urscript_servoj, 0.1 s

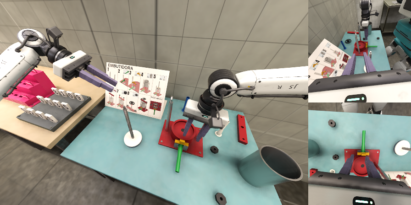R joints 111 43 -114 118 -79 72 -87, 384 -154 154, -2 6 -100, 38 92 5, 45. L joints 72 51 -48 79 -55 92 -62, 498 182 327, -7 -82 -57, -100 9 0, 30. Torso joints 346. Base. Camera 153 2 561, 73 2 -68, 3 -100 0
servoj([1.9338, 0.7433, -1.9882, 2.0680, -1.3741, 1.2538, -1.5107]) # right
rq_move(165) # right
servoj([1.2537, 0.8854, -0.8447, 1.3810, -0.9627, 1.6040, -1.0782]) # left
rq_move(194) # left
set_torso([0.346])
set_base([0.000, 0.000, 0.0000])

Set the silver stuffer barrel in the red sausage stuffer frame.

servoj([2.0206, 0.9218, -1.9912, 2.1445, -1.3131, 1.2866, -1.4767]) # right
rq_move(86) # right
servoj([1.2526, 0.8855, -0.8454, 1.3817, -0.9642, 1.6028, -1.0788]) # left
